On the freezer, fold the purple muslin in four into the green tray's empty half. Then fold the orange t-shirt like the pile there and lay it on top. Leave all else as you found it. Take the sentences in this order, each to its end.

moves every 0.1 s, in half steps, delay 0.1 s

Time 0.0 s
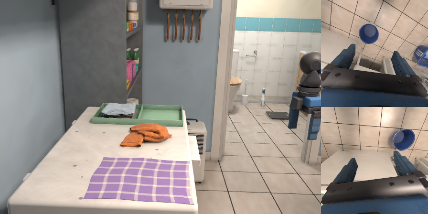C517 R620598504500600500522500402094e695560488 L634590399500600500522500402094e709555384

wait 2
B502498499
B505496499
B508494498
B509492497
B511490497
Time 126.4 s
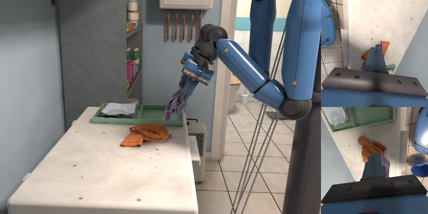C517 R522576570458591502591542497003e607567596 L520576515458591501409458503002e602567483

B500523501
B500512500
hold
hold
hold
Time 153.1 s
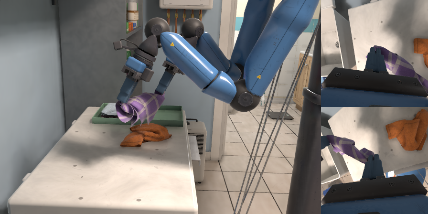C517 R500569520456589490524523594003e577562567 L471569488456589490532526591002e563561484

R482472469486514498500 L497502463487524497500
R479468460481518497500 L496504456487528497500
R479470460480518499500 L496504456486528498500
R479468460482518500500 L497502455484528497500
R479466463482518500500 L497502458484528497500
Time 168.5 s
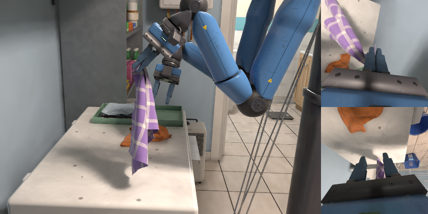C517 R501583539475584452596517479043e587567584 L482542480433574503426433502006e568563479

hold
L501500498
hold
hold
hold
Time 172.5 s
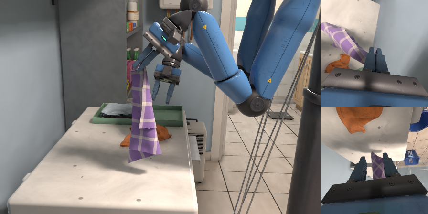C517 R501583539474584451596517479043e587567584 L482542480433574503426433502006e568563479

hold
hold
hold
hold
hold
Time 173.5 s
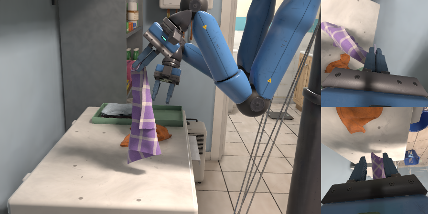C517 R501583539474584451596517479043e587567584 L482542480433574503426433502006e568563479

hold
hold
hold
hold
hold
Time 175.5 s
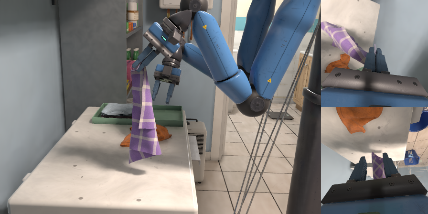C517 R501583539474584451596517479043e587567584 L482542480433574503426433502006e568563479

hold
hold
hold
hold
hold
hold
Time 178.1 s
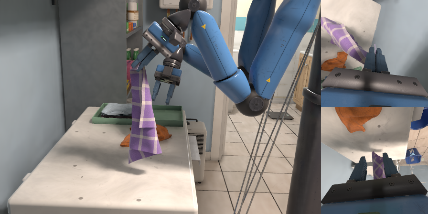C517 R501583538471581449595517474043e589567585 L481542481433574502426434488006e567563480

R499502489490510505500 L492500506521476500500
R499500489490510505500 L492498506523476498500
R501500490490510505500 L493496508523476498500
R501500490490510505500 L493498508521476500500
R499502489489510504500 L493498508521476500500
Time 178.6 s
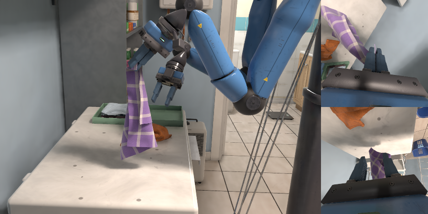C517 R501583535463575445591518464043e595567586 L479542483434575502431440459006e566562480

R499502489490510502500 L492498509521476500500
R499500489490510502500 L491498508523476498500
R501500490490508505500 L492498506524476500500
R501502490490508505500 L493498505523474501500
R499500489490510505500 L493498508521476500500
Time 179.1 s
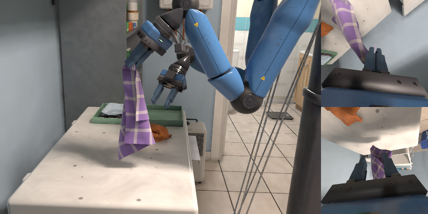C517 R500584532456569442587517455043e599568587 L477541485433575503442451435006e564562481

R499500489489510504500 L493498508521476500500
R499500492489510504500 L493498508521476500500
R499502492490510505500 L492498509523476498500
R501502490490510505500 L491498508523476498500
R499500489489510504500 L492498506521476500500
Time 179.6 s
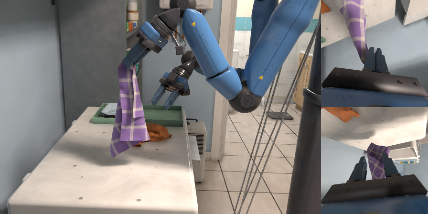C517 R500584529447561441581516444043e605568589 L475541487433575503462469413006e562561482

R499500489489510504500 L493498508521476500500
R501502490492510503500 L493498508523476498500
R499502492492510503500 L493498508523476498500
R499500492489510504500 L492498506521476500500
R501500490489510504500 L492498506521476500500
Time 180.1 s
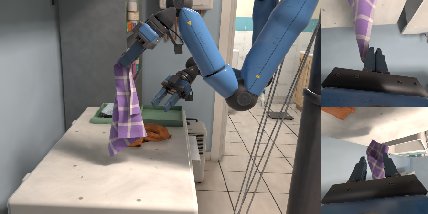C517 R500585526440553441575513435043e609567591 L473541489434575503484489402006e560560483

R498500490490510505500 L493498508521476500500
R498500490490510505500 L493498508521476500500
R499502492490510505500 L493498508521476500500
R501502490489510504500 L492498506523476498500
R501502490490510502500 L492498506523476498500
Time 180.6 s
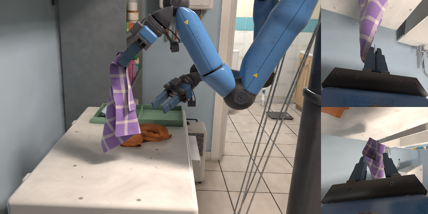C517 R499585524432545442568509427043e611567592 L471540491433575502507509401006e559559484

R499500492492510503500 L492498506521476500500
R499500492490510505500 L492498509521476500500
R499500492489510504500 L492498509523476501500
R499500492489510504500 L493498508523476501500
R501500490490510505500 L493498508523476498500
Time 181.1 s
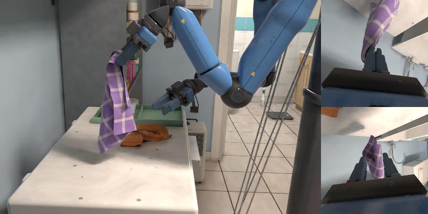C517 R499585521425537445560504420043e612567594 L468540493433574503529530409006e557559485

R501502490492510503500 L492498506523476498500
R499502492492508503500 L493498505520478499500
R500500494495504503500 L496498505511486499500
hold
hold
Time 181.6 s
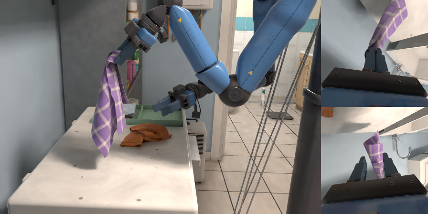C517 R499586519420531448555500416043e612567595 L467540495434575503545543421006e556558486

hold
hold
hold
hold
hold
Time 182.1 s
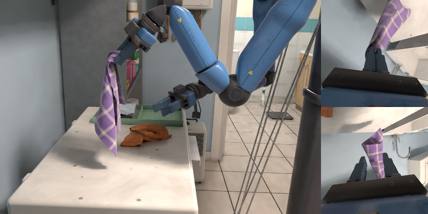C517 R499586519420531448555500416043e612567595 L467540495434575503545543421005e556558486

hold
hold
hold
hold
hold
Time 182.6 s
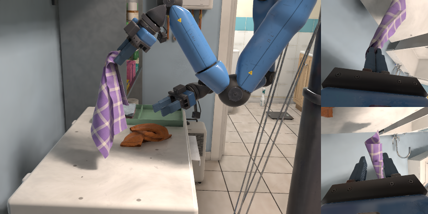C517 R499586519420531448555500416043e612567595 L467540495434575503545543421005e556558486

hold
hold
hold
hold
hold
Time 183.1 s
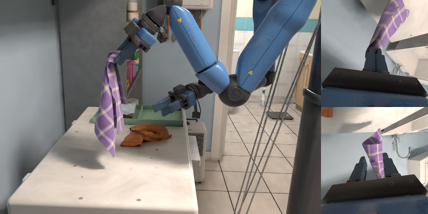C517 R499586519420531448555500416043e612567595 L467540495434575503545543421005e556558486

hold
hold
hold
hold
hold
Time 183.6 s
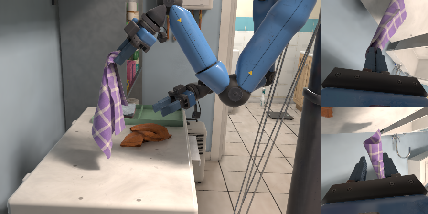C517 R499586519420531448555500416043e612567595 L467540495434575503545543421006e556558486

hold
hold
hold
hold
hold
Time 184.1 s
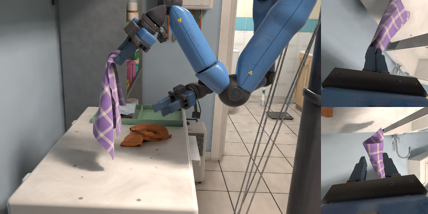C517 R499586519420531448555500416043e612567595 L467540495434575503545543421006e556558486

hold
hold
hold
hold
hold
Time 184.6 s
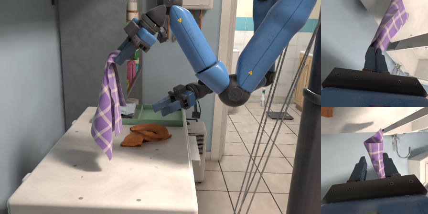C517 R499586519420531448555500416043e612567595 L467540495434575503545543421006e556558486

hold
hold
hold
hold
hold
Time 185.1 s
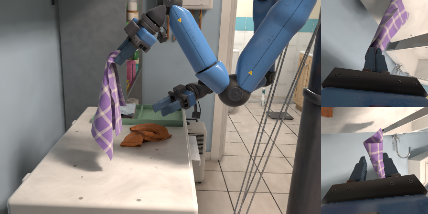C517 R499586519420531448555500416043e612567595 L467540495434575503545543421006e556558486

hold
hold
hold
hold
hold
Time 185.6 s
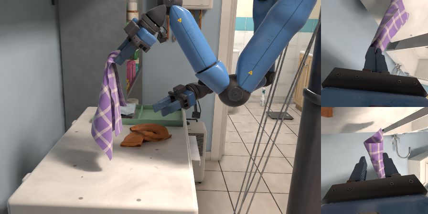C517 R499586519420531448555500416043e612567595 L467540495434575503545543421006e556558486

hold
hold
hold
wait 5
R493496499497500503491 L500500500507492501500
R486492498496500505500 L500500500513484501500
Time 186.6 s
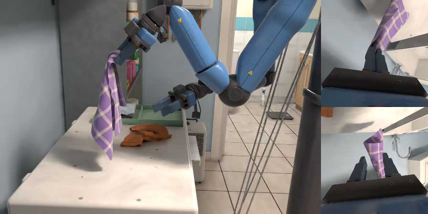C517 R499586519420531448555500416043e611567595 L467540495434575503545543422006e556558486

R484492497496500505500 L501500498516482500500
R484492497496500505500 L500500500516484500500
R484492497498500506500 L500498500516484500500
R484492497498502506500 L500498500516482500500
R484492497496502505500 L501500498514482499500
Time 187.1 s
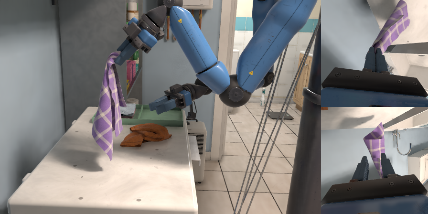C517 R495584519419526447555500416034e609567593 L467540495433574503556553436006e556558486

R484492497496500505500 L501500498514484499500
R483492498496500505500 L500498500516484500500
R483492498496500505500 L500498500516484500500
R484492497498500506500 L500500500516484500500
R484492497498500506500 L500500500516482500500
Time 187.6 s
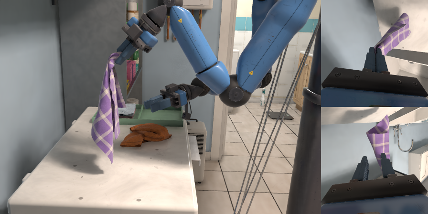C517 R490582518418520447554500416034e606567591 L467540494433574503566561456006e556558485

R484492497496500505500 L500500500514482499500
R484492497496500505500 L502500501514484499500
R484492497498500506500 L502498501516484500500
R484492497498500506500 L501498498516482500500
R484492497496500505500 L501500498514482499500
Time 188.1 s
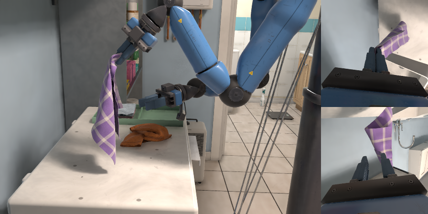C517 R485580517417514446554500416034e603568588 L467540495433574502572566477006e556558486

R484492497496500505500 L500500500514484499500
R484492497496500505500 L500498500516484500500
R484494497496500505500 L500498500516484500500
R484492497498500506500 L500500500516484500500
R484492497498500506500 L500500500516482500500
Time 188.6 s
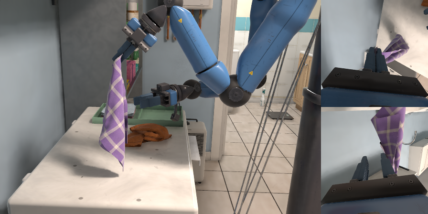C517 R481578516416508446554499416034e599568586 L467540494433574502574567498006e556558485

R484492497496500505500 L501500498514482499500
R486492498496500505500 L501500498514484499500
R490496499
hold
L502498501500500500500
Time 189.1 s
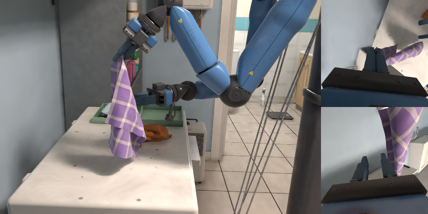C517 R477576515416504446554499416034e596568585 L467540494433574502574566515006e556558485

hold
hold
hold
hold
hold
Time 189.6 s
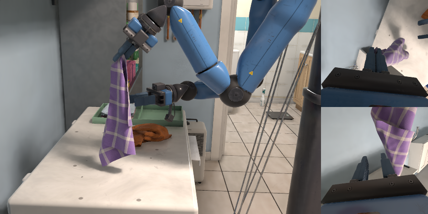C517 R477576515416504446554500416034e596568585 L467540494433574502574566515006e556558486

hold
hold
hold
hold
hold
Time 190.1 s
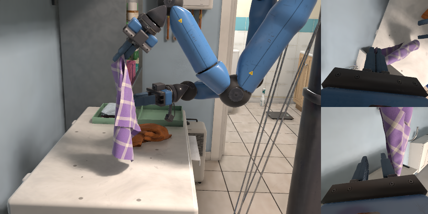C517 R477576515416504446554500416034e596568585 L467540494433574502574566515006e556558486

hold
hold
hold
hold
hold
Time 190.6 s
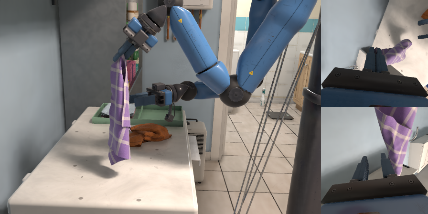C517 R477576515416504446554499416034e596568585 L467540494433574502574566515006e556558486

hold
hold
hold
hold
hold
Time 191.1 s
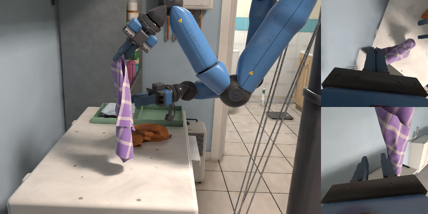C517 R477576515416504446554499416034e596568585 L467540494433574502574566515006e556558486

hold
hold
hold
hold
hold
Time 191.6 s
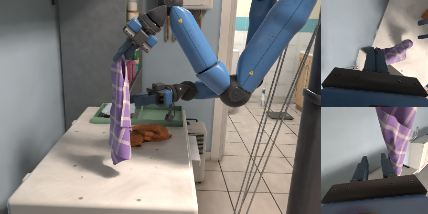C517 R477576515416504446554500416034e596568585 L467540494433574502574566515006e556558486

hold
hold
hold
hold
hold
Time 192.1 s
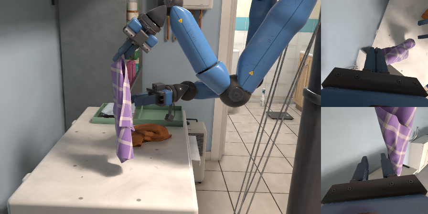C517 R477576515416504446554500416034e596568585 L467540494433574502574566515006e556558486

hold
hold
hold
hold
hold
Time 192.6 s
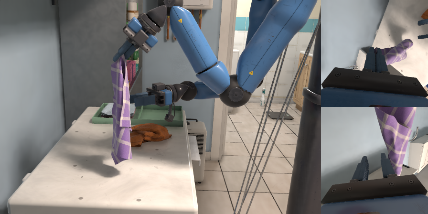C517 R477576515416504446554500416034e596568585 L467540494433574502574566515006e556558486

hold
hold
hold
hold
hold
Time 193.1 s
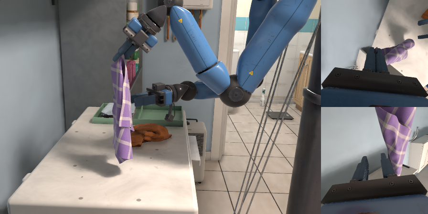C517 R477576515416504446554500416034e596568585 L467540494433574502574566515006e556558486

hold
hold
hold
hold
hold
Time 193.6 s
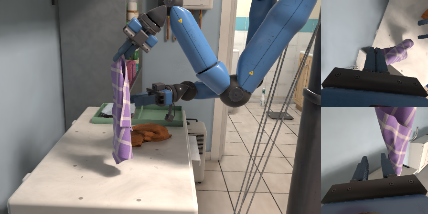C517 R477576515416504446554499416034e596568585 L467540494433574502574566515006e556558486

hold
hold
hold
hold
hold
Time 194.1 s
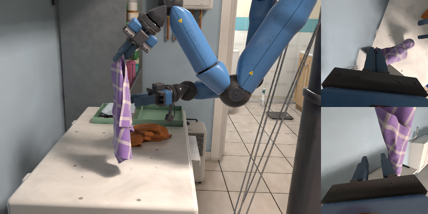C517 R477576515416504446554500416034e596568585 L467540494433574502574566515006e556558486

hold
hold
hold
hold
hold
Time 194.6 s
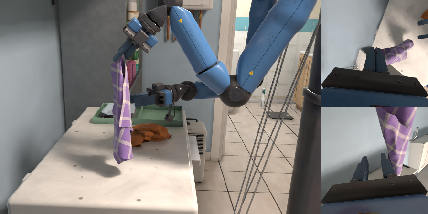C517 R477576515416504446554500416034e596568585 L467540494433574502574566515006e556558486

hold
hold
hold
hold
hold
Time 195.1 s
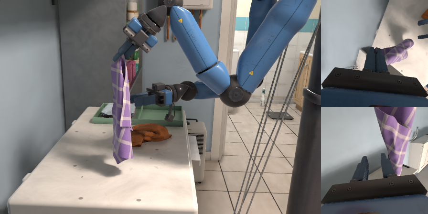C517 R477576515416504446554500416034e596568585 L467540494433574502574566515006e556558486

hold
hold
hold
hold
hold
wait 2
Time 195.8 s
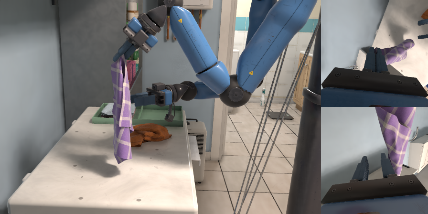C517 R477576515416504446554499416034e596568585 L467540494433574502574566515006e556558486

hold
hold
hold
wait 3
R501508496501494498500 L504498495500504500500
R501512490504488498500 L506496490502510501500
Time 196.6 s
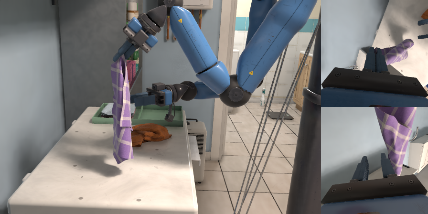C517 R477576515416504446554500416034e596568585 L467540494433574502574566515006e556558486

R501512487504486498500 L508496488502514501500
R502510486504486498500 L509498489502514501500
R502512486503484497500 L509498489500512503500
R501514487503484497500 L508496491500512503500
R501512490504484498500 L506496490500514500500
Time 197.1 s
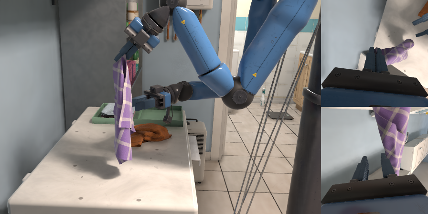C517 R477580511425508434566501425034e593567584 L469539491432573511574567506006e558559481

R502512489505484497500 L508496488500514500500
R501514487504486495500 L508496488502514501500
R501514487503486497500 L509498489502514501500
R503512487504484498500 L509498489500512503500
R502512489504484498500 L508496491499512502500
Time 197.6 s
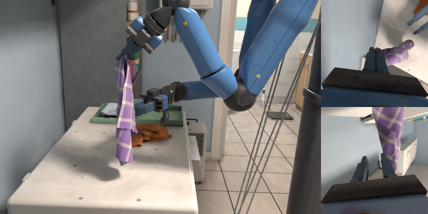C517 R477584508436512425576502435034e588567582 L471538488434572521573568497006e559559478

R501514490504486498500 L508496491500514500500
R502512489504486495500 L508496491502514501500
R502512489504484495500 L508498488502512501500
R501512487504484498500 L509498489500514500500
R502514489504484498500 L509496489499514502500
